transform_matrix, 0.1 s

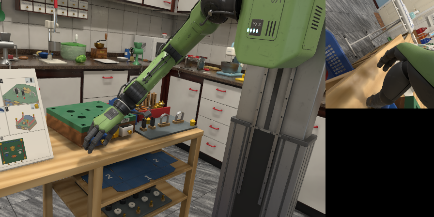R 329 -398 837, 18 -33 -93, 96 28 8, 69, tips 16 5 125, 24 89 126, 6 88 126, -10 40 66. Base. Camera 777 290 1225, -71 -65 -28, -69 71 12
matrix: -0.237 0.955 0.177 0.329 0.900 0.285 -0.329 -0.398 -0.365 0.082 -0.927 0.837; gripper: 0.069; thumb: 0.016 0.005 0.125; index: 0.024 0.089 0.126; middle: 0.006 0.088 0.126; ring: -0.010 0.040 0.066
base: 0.000 0.000 0.000

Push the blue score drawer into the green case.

matrix: -0.271 0.943 0.192 0.329 0.896 0.320 -0.309 -0.417 -0.353 0.089 -0.932 0.838; thumb: 0.015 0.005 0.125; middle: 0.006 0.089 0.125
